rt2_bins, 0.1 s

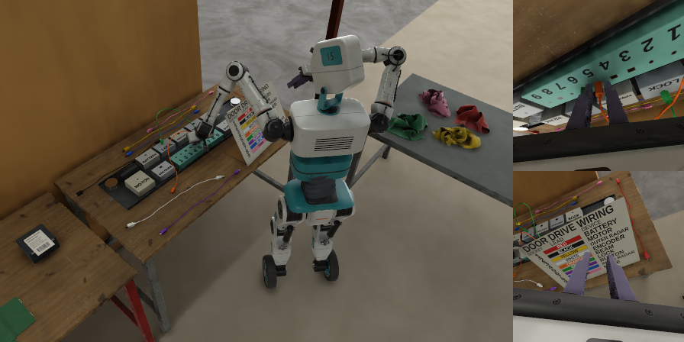R 375 83 363, 40 49 -78, 34 -86 -37, 31. L 334 586 66, 55 19 -81, -32 95 0, 22. Base. Camera -1269 583 1496, 68 -14 -72, -16 -99 5

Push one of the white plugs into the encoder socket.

0 128 128 128 128 128 128 193 120 126 140 128 128 128 185 128 128 128
